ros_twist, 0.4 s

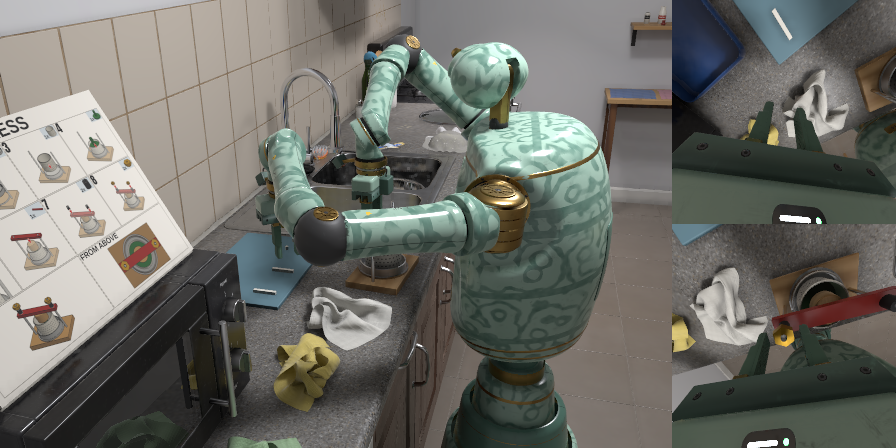R 330 23 162, -1 2 -100, -18 -98 -2, 42. L 476 176 160, 1 0 -100, -80 -60 -1, 30. Base. Camera 59 1314 726, 24 -89 -39, -97 -25 -4

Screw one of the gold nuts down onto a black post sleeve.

right_twist: {linear: {x: 0.001, y: 0.001, z: 0.000}, angular: {x: 0.00, y: -0.01, z: 2.24}}
right_gripper: {position: 0.042}
left_twist: {linear: {x: 0.000, y: 0.000, z: 0.000}, angular: {x: 0.00, y: 0.00, z: 0.00}}
left_gripper: {position: 0.030}
cmd_vel: {linear: {x: 0.000, y: 0.000}, angular: {z: 0.000}}
